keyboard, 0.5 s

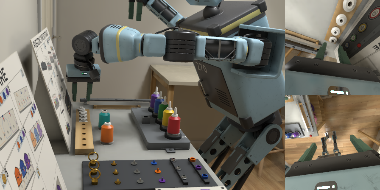R -30 47 1492, 0 100 0, -30 0 96, 110. L -197 328 1173, -9 97 24, -94 0 -35, 38. Base. Camera 383, 2 25 97, 100 -7 0

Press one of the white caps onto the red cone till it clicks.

L> f31
